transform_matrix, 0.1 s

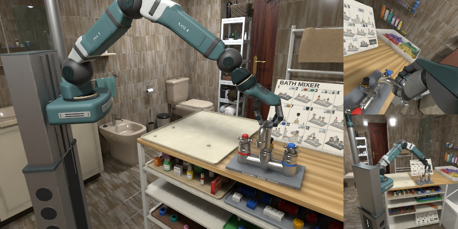R 710 -240 1087, 12 15 -98, 80 -60 0, 15, tips 15 32 124, 24 62 125, 7 62 126. Base. Camera 357 -924 1359, 6 95 -31, 100 -8 -4
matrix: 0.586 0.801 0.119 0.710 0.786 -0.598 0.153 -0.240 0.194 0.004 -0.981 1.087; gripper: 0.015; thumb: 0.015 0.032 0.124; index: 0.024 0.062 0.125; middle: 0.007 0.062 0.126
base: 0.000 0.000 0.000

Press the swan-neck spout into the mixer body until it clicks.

matrix: 0.585 0.802 0.120 0.710 0.787 -0.598 0.154 -0.240 0.195 0.005 -0.981 1.088; gripper: 0.000; thumb: 0.015 0.031 0.124; index: 0.024 0.063 0.125; middle: 0.007 0.063 0.126
